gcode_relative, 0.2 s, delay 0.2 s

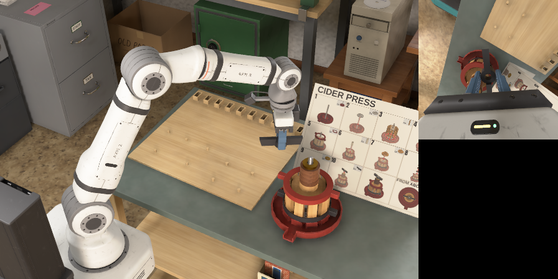R 514 -320 248, 0 0 -100, 85 53 0, 34. Base. Camera -603 -826 1303, 63 42 -65, 52 -85 -5

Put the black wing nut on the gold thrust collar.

G91 G1 X-2.0 Y-30.5 Z1.3 A0.1 B0.3 C-3.2 S0.0
